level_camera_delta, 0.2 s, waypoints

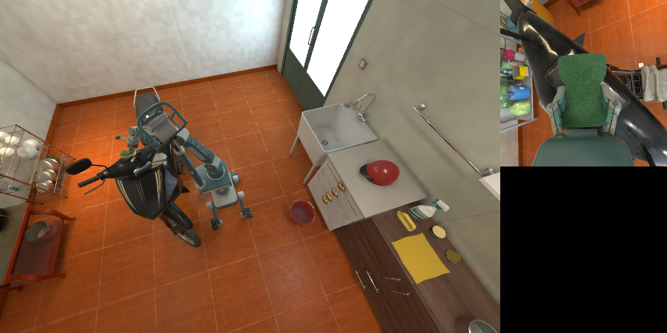R -931 1145 734, -53 72 -46, -22 40 89, 47. Base. Camera 1493, 0 88 47, 100 0 0

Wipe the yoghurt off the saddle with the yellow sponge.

R503501500500500500498 B500500500
